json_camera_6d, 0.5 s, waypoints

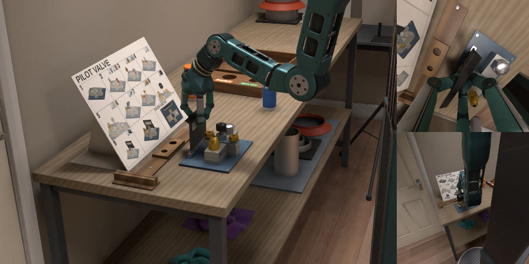R 1 -30 1777, 2 91 41, 92 14 -36, 0, tips 0 -9 152, 5 3 151, -6 3 149. Base. Camera 1636, -3 -91 -40
{"arm": {"position": [0.001, -0.030, 1.777], "rotation": [0.384, -0.389, 0.838, 0.923, 0.139, -0.359], "gripper": 0.000, "thumb": [0.000, -0.009, 0.152], "index": [0.005, 0.003, 0.151], "middle": [-0.006, 0.003, 0.149]}, "base": [0.000, 0.000, 0.000]}

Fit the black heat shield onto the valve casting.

{"arm": {"position": [0.002, -0.023, 1.781], "rotation": [0.386, -0.387, 0.837, 0.922, 0.139, -0.361], "gripper": 0.026, "thumb": [0.000, 0.016, 0.135], "index": [-0.021, -0.013, 0.127], "middle": [0.019, -0.012, 0.128]}, "base": [0.000, 0.000, 0.000]}
